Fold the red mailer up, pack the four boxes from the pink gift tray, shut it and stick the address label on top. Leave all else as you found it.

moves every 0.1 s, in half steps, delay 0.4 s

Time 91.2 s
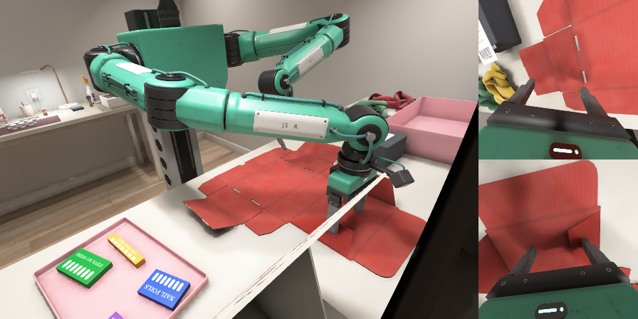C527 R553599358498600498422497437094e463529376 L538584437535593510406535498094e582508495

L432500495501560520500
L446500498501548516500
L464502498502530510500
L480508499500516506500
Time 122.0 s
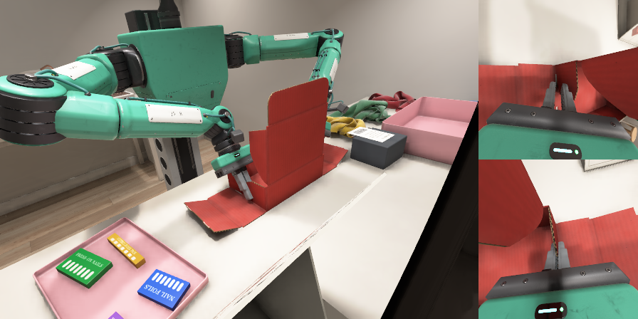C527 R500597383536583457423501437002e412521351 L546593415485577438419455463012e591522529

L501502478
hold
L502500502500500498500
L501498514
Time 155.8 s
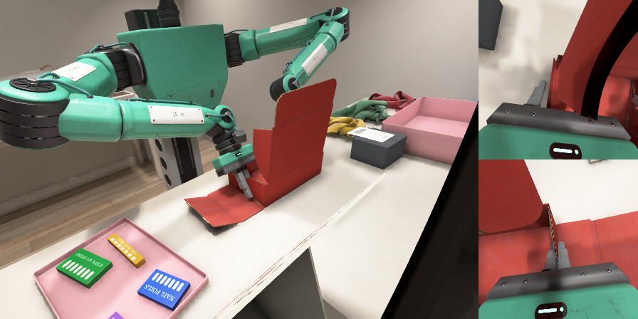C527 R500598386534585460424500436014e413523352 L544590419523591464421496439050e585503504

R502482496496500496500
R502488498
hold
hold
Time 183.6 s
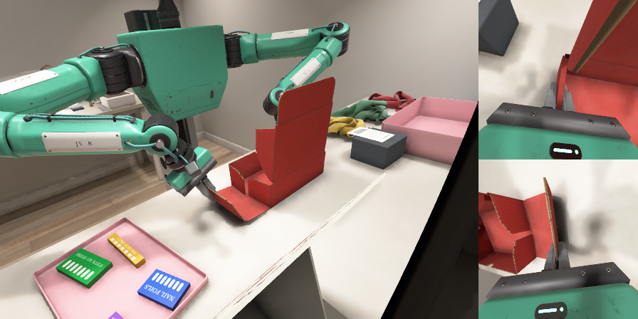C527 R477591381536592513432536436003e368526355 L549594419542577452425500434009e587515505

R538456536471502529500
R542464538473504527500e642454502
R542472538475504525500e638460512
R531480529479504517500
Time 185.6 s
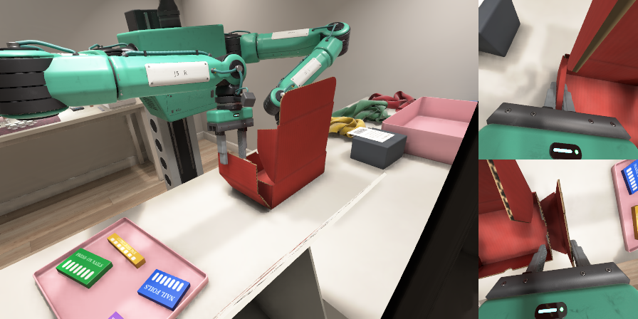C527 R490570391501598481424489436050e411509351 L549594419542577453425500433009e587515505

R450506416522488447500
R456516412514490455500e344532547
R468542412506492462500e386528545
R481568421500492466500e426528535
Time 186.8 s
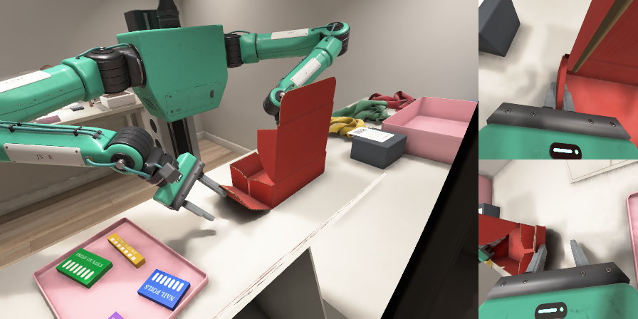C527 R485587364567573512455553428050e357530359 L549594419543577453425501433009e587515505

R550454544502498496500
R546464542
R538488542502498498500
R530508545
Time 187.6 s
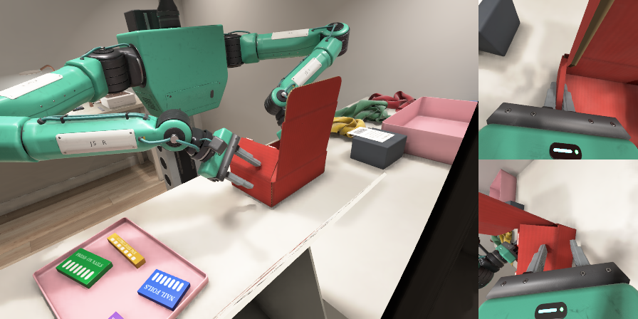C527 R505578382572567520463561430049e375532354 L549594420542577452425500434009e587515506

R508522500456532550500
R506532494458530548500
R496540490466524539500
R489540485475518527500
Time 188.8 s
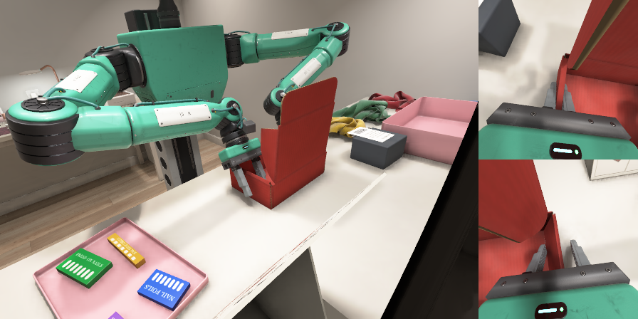C527 R504592383533580449425490434050e417530353 L549594420542577453425500434009e587515505

R492514494
R496514496494500506500
R498512498
hold
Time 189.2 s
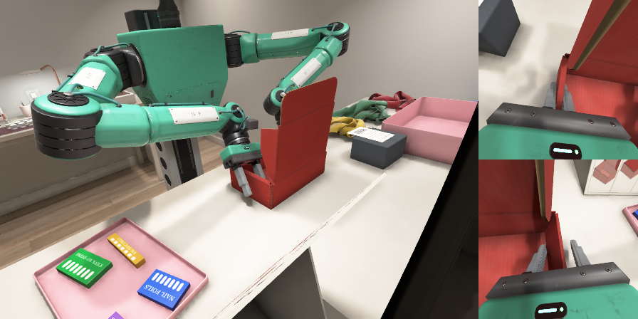C527 R504593382526573436428470437050e425529355 L549594420542577453425500433009e587515505

hold
hold
hold
hold
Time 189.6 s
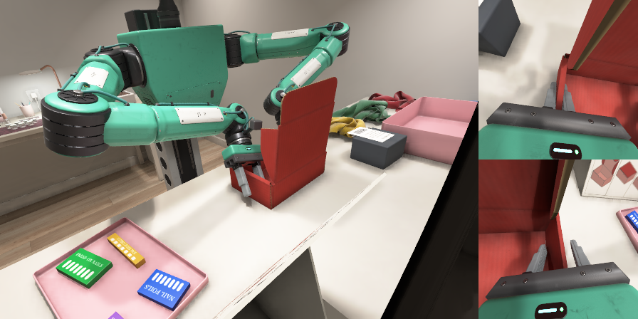C527 R503593382523573435429467437050e427529355 L549594420542577453425500434009e587515505

hold
hold
hold
hold
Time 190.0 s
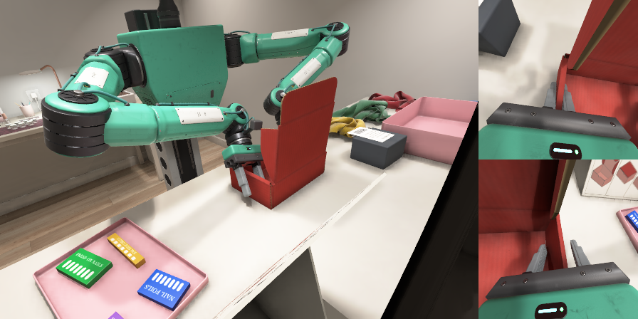C527 R503594382523573435429467437050e427529355 L549594420542577453425500434009e587515505

hold
hold
hold
hold
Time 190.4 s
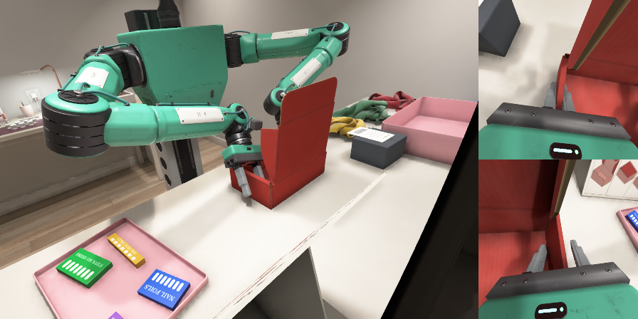C527 R503594382523573435429467437050e427529355 L549594420542577453425500434009e587515505

hold
hold
hold
hold
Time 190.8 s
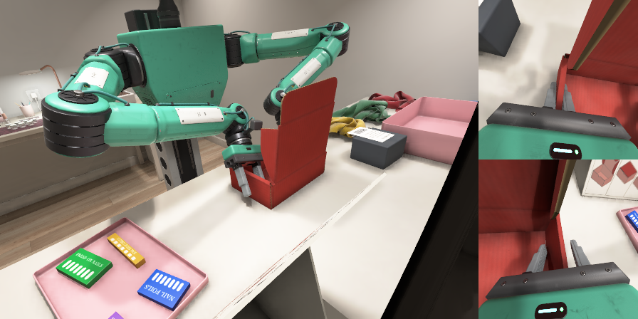C527 R503594382523573435429467437050e427529355 L549594420542577453425500434009e587515505

hold
hold
R500504498498502498471
R500500500500502498500
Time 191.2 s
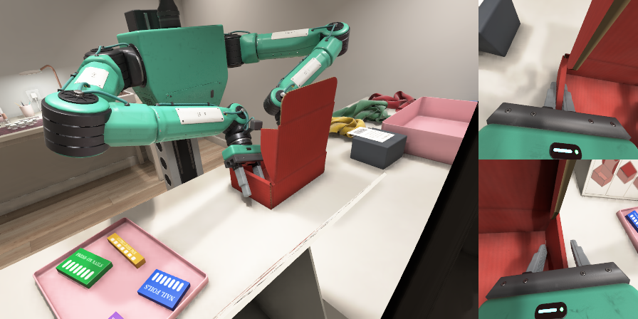C527 R503594382523573435429467437050e427529355 L549594420542577453425500434009e587515505

hold
hold
hold
R498502498
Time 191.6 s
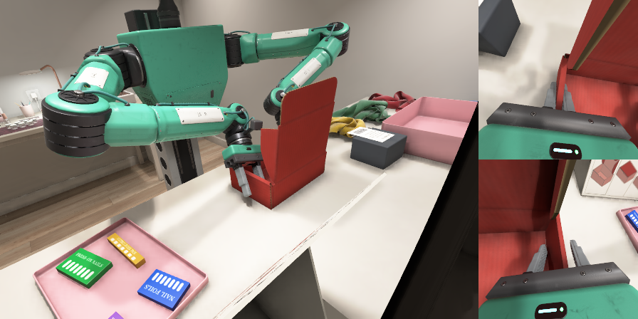C527 R503593382523573436429467438028e427529355 L549594420542577453425500434009e587515505

R498508496494500500493
R496514496494500500504
R496524494492500498500e506508502
R494534492490500498500
R494536492
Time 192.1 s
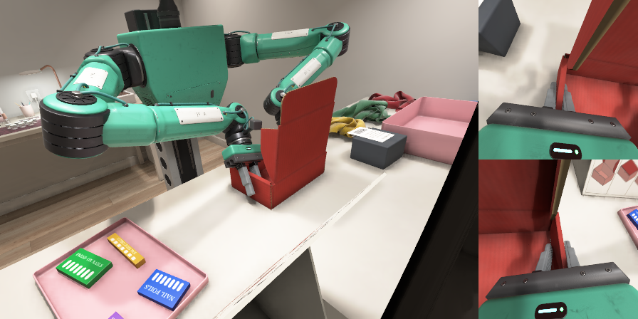C527 R503593382524573436429469437025e426530355 L549594420542577453425500433009e587515505

hold
hold
hold
hold
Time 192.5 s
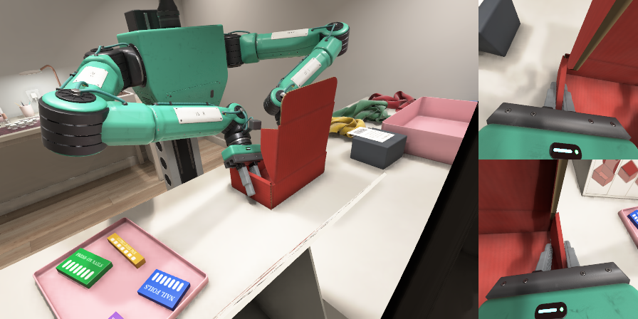C527 R504593382525573436429469437025e426529355 L549594420542577453425500433009e587515505

hold
hold
R500500498500500500500
hold
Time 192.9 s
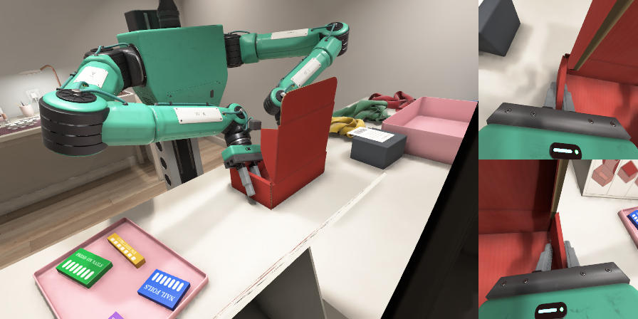C527 R504594382525572436429469437025e426529355 L549594420542577453425500433009e587515505

hold
hold
hold
R498498502500500500500
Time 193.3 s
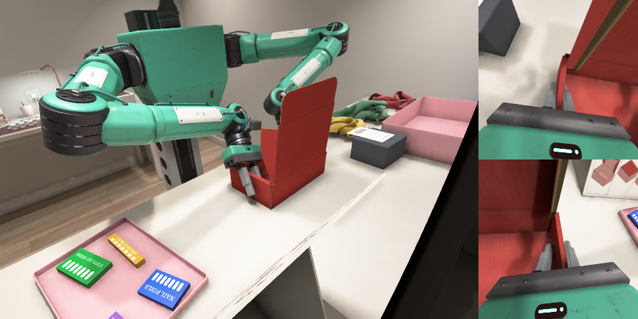C527 R504593382525573437429470437025e425529355 L549594420542577453425500433009e587515505

hold
hold
hold
R500500500496500502515
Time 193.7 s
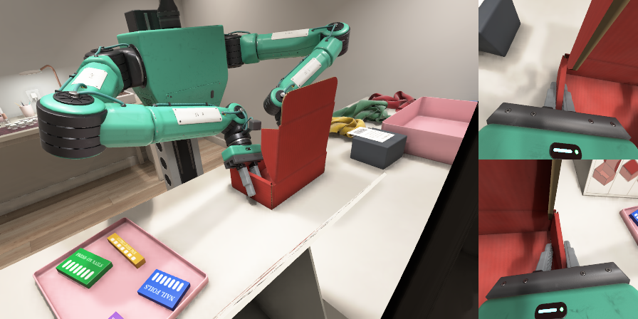C527 R504593382526574438428471436024e425529355 L549594419542577453426500433009e587515505

hold
hold
R498502500498500500487
hold
hold
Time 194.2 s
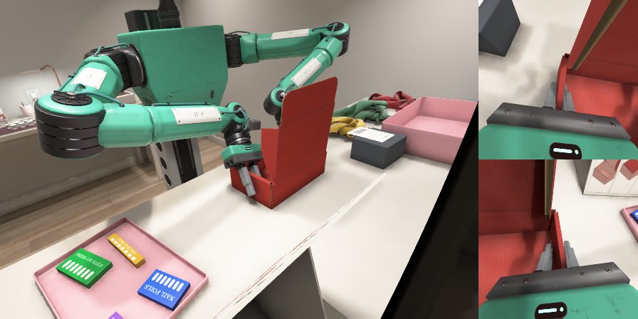C527 R504593382526574438428472436036e425529355 L549594419542577453425500433009e587515505

hold
hold
hold
R494538492494500502500
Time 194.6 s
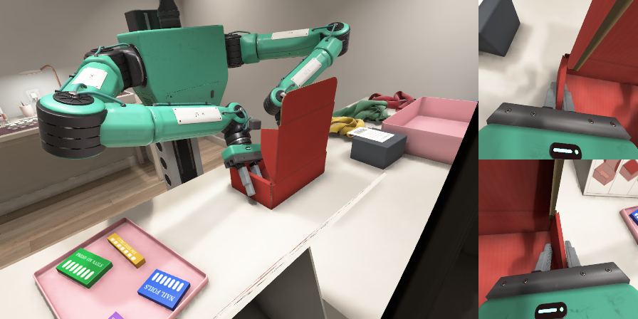C527 R504593382526574437428471436026e425529355 L549594419542577453425500433009e587515505

R489568485490500504500
R489574485
R500502496500500500500 L500502496500500500500
R502502494498500498495
hold
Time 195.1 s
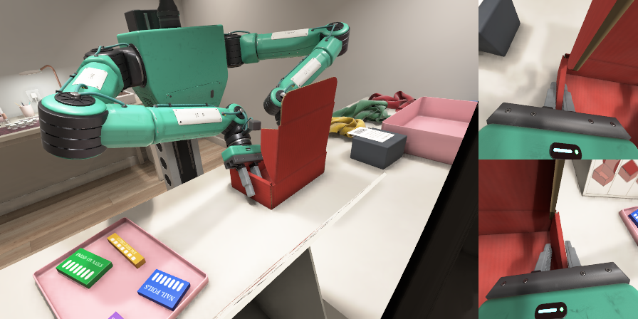C527 R504594382526572436429469437029e425530355 L549594420542577453425500433009e586515505

R498508502496500500490
R498508502496500500490
R498508500496500500500
hold
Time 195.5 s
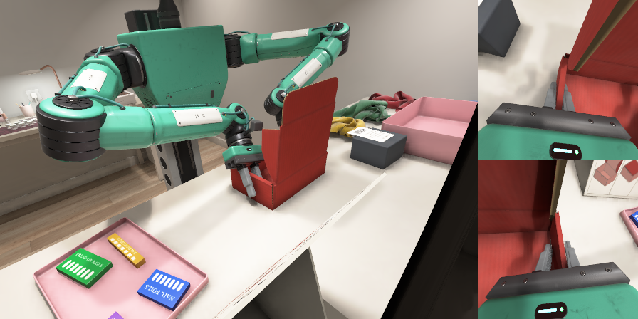C527 R504594381525574437429470436026e425531355 L550594419542578453426500433009e587515505

hold
R496512500494500502508e510498502
R496514500494500502507
R494518498
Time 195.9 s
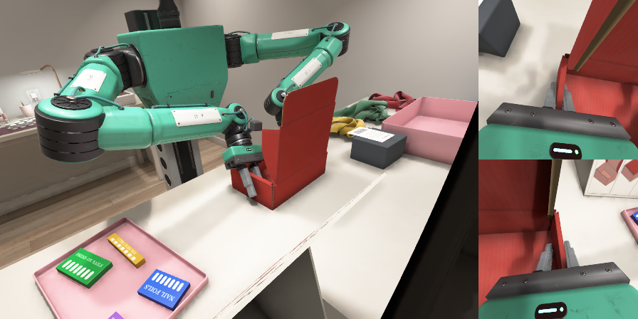C527 R504594381526574438429471436024e424531355 L550594419542578453426500433009e587515505

R494522498494500500500
R494526496
R494530496492498498500
R494536496
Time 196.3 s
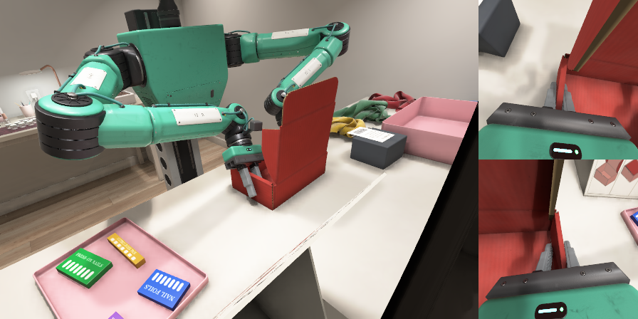C527 R504594381526574438429471436025e424530355 L550594419542578453426500433009e586515505

R494538494492498498500
R494540494492498496504 L498502500
R494540494
hold
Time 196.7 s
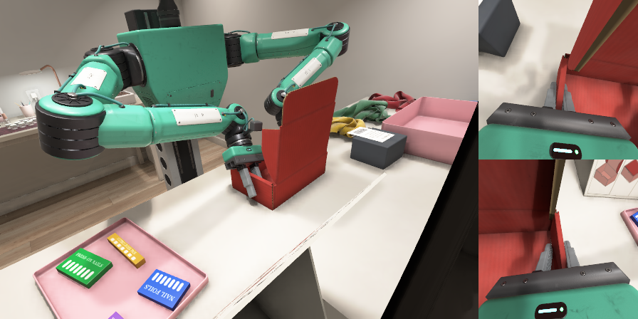C527 R504594381526574437429470436026e425530355 L550594419542578453426500433009e586515505

hold
hold
hold
L500500498500500500500
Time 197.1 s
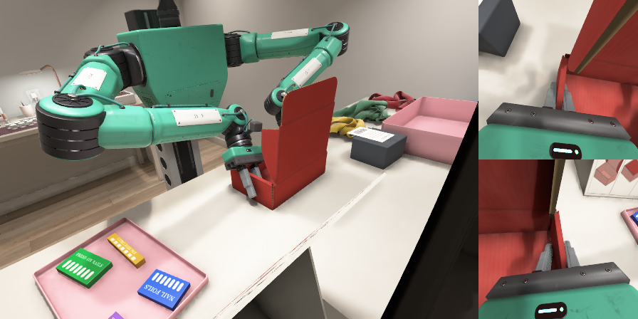C527 R504594381526574438429470436026e424531355 L550594419542578453426500433009e586515505

hold
hold
hold
hold
hold
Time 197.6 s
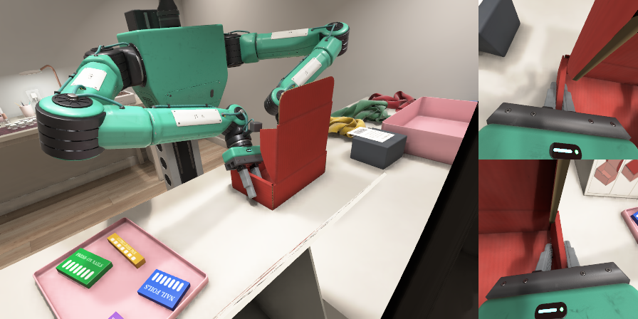C527 R504594381526574438429471436026e424531355 L550594419542578453426500433009e586515505

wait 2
R494538494490498498536 L500500498500500500540
R494536494 L500500498500500500540
R494532496492498498500 L500502498500500500526
R496522496494500494500
R498508498501500488500
R500490502509502484500 L498500500
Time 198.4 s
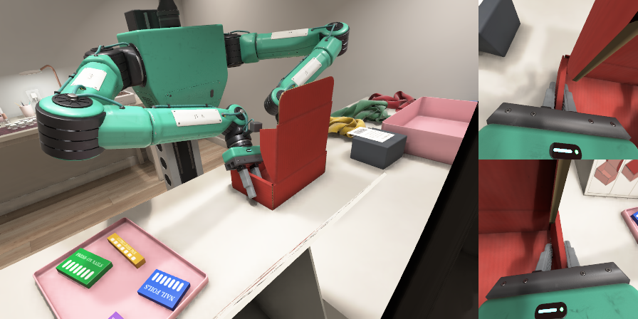C527 R504595381525574438430470436038e424531355 L550594419542578453426500433034e587515505

R496466510509502484500 L492492506
R491442524505500488500 L483480517
R480424547e506468498 L466448537
R469420559e514460499 L456420552500502500500
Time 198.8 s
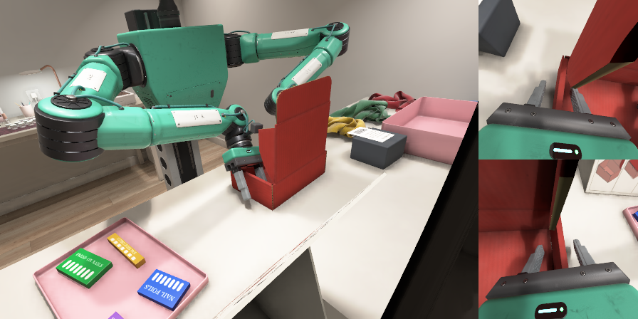C527 R504595382526577441429474435062e422531354 L550594419542578453426499433049e587515505

R462428534500498500500 L468410547502502502500
R454440496504498500500 L488418536506500508500e504444542
R430452457508494502500 L512424535511502519500
R405460434510490504500 L528424545519504531500
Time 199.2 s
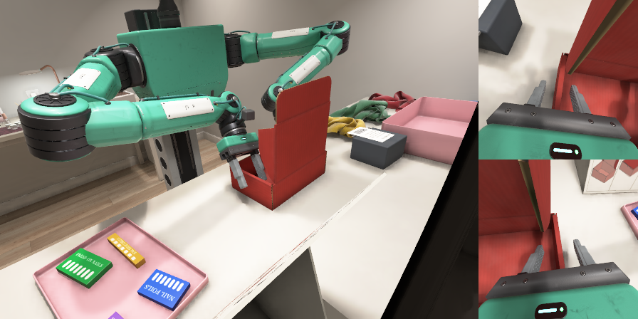C527 R501583388530577444427481434062e421525353 L545587424542578453426499433049e587509507

R393474429510490504500 L543424560524506545500
R397486431510490504500 L555422568530506555500
R403496436510488504500 L569422575533508564500
R405500436512486505500 L573424575533508566500
